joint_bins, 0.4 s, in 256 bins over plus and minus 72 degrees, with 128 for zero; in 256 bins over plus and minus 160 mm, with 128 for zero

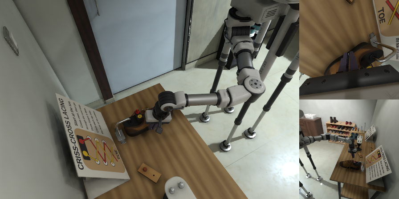R joints -68 83 83 86 93 79 -93, 818 208 896, 26 -17 -95, 93 -22 30, 6. Torso joints 634. Camera 981 686 1734, -20 -59 -78, -92 39 -6

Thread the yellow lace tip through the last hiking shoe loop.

132 131 133 118 130 131 172 0 128
